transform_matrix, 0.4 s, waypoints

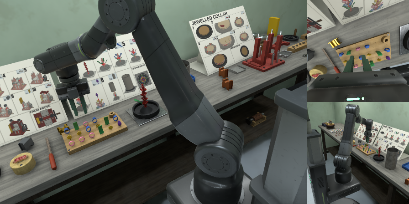R 515 287 100, -8 1 -100, -21 -98 1, 24. Base. Camera -280 338 584, 76 -35 -54, -47 -88 -10
matrix: 0.975 -0.207 -0.075 0.515 -0.207 -0.978 0.010 0.287 -0.076 0.005 -0.997 0.100; gripper: 0.024
base: 0.000 0.000 0.000

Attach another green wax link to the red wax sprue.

matrix: 0.983 0.022 -0.180 0.521 0.022 -1.000 0.001 0.321 -0.180 -0.005 -0.984 0.080
